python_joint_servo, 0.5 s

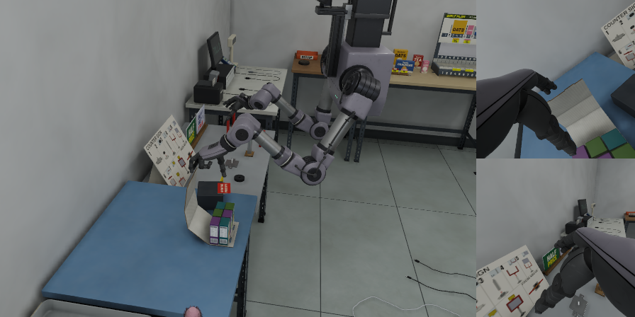R joints 2 -4 129 135 78 -100, 520 -283 1100, 70 -10 -71, 10 -97 23, 96, tips 15 -12 123, 26 105 124, 5 106 125, -16 106 122, -40 102 103. L joints 23 12 108 17 -88 -3, 581 307 1095, 10 -2 -99, -98 15 -10, 96, tips 15 12 123, 26 -106 124, 5 -106 126, -11 -40 66, -27 -38 59. Torso joints 577. Base. Camera 505 1656 1865, -2 -88 -47, -100 1 3
right.servo_j([0.031, -0.065, 2.251, 2.357, 1.357, -1.743])
right.gripper.move(0.096)
right.move_thumb(0.015, -0.012, 0.123)
right.move_index(0.026, 0.105, 0.124)
right.move_middle(0.005, 0.106, 0.125)
right.move_ring(-0.016, 0.106, 0.122)
right.move_little(-0.040, 0.102, 0.103)
left.servo_j([0.404, 0.207, 1.886, 0.303, -1.535, -0.050])
left.gripper.move(0.096)
left.move_thumb(0.015, 0.012, 0.123)
left.move_index(0.026, -0.106, 0.124)
left.move_middle(0.005, -0.106, 0.126)
left.move_ring(-0.011, -0.040, 0.066)
left.move_little(-0.027, -0.038, 0.059)
torso.move(0.577)
base.move(0.000, 0.000, 0.000)

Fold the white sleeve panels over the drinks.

right.servo_j([0.030, -0.062, 2.252, 2.361, 1.359, -1.743])
left.servo_j([0.777, 0.075, 1.229, 0.187, -1.265, -0.174])
left.move_middle(0.005, -0.106, 0.125)
left.move_ring(-0.011, -0.040, 0.065)
